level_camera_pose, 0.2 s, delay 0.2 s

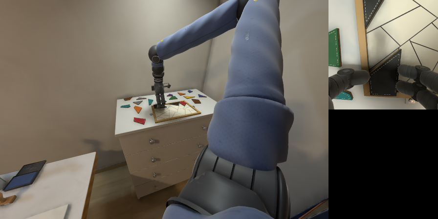R -36 405 711, 1 100 -2, 23 -2 -97, 46, tips 0 -35 159, 15 34 161, -15 34 161. Base. Head -51 32. Camera 433, 0 53 85, 100 0 0
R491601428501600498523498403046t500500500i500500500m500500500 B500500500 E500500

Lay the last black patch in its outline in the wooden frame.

R491603428500600497522497402031t500504498i500497499m500497499
